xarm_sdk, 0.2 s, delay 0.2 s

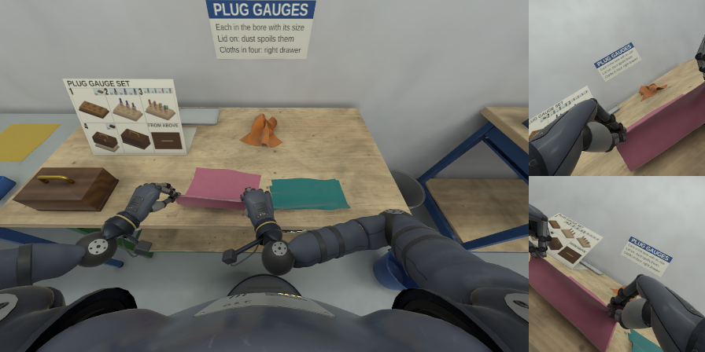R 388 58 992, 56 29 -78, 77 16 62, 0, tips 16 42 125, 25 50 125, 7 51 126, -10 43 56, -22 41 51. L 404 291 995, 56 -26 -79, -78 15 -61, 0, tips 17 -41 125, 24 -50 125, 5 -47 125, -10 -43 56, -22 -42 51. Base. Head 0 54. Camera 123 0 1494, 58 0 -81, 0 -100 0
right.set_servo_cartesian([388.5, 58.3, 992.0, 141.5, -7.9, 107.9])
right.set_gripper_position(0)
right.move_thumb(16.1, 42.1, 124.6)
right.move_index(24.5, 49.6, 125.2)
right.move_middle(7.2, 51.4, 126.2)
right.move_ring(-10.1, 43.2, 55.7)
right.move_little(-21.8, 41.5, 50.6)
left.set_servo_cartesian([404.1, 291.3, 995.2, -142.4, -6.6, -106.2])
left.set_gripper_position(0)
left.move_thumb(17.0, -41.0, 125.3)
left.move_index(24.3, -49.6, 125.5)
left.move_middle(5.4, -47.0, 125.0)
left.move_ring(-9.8, -42.9, 55.8)
left.move_little(-21.8, -41.8, 50.8)
base.move(0.0, 0.0, 0.0)
head.move(0.1, 54.4)

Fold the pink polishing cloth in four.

right.set_servo_cartesian([418.3, 53.7, 1013.6, 152.0, -10.8, 104.8])
right.move_thumb(19.2, 72.1, 108.7)
right.move_index(19.8, 35.6, 118.7)
right.move_middle(4.3, 35.2, 116.7)
right.move_ring(-10.1, 42.9, 55.7)
right.move_little(-21.1, 40.7, 51.2)
left.set_servo_cartesian([438.0, 287.5, 1015.8, -153.1, -9.4, -106.2])
left.move_thumb(18.7, -72.3, 110.3)
left.move_index(18.3, -33.7, 118.2)
left.move_middle(4.3, -34.8, 117.7)
left.move_ring(-9.8, -43.0, 55.4)
left.move_little(-21.4, -41.7, 51.2)
base.move(0.2, 0.0, 0.0)
